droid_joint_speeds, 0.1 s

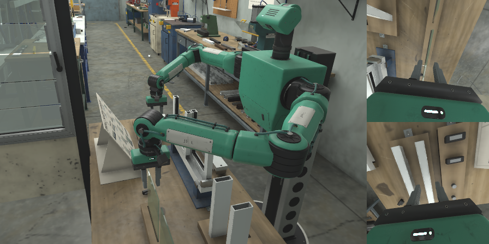R joints 89 74 -105 110 -96 75 -54, 499 -435 889, 0 0 -100, 100 1 0, 40. L joints 89 44 -87 83 89 -92 -51, 674 298 1007, 0 0 -100, 100 1 0, 30. Torso joints 646. Base. Camera 800 1012 1577, -27 -86 -44, -96 29 2

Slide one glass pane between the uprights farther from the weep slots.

[0.00, 0.01, 0.00, 0.01, 0.00, 0.00, 0.00, 0.64, -0.12, 0.00, -0.02, 0.00, -0.08, 0.12, 0.00, 0.73, 0.000, 0.000, 0.000, 0.00]
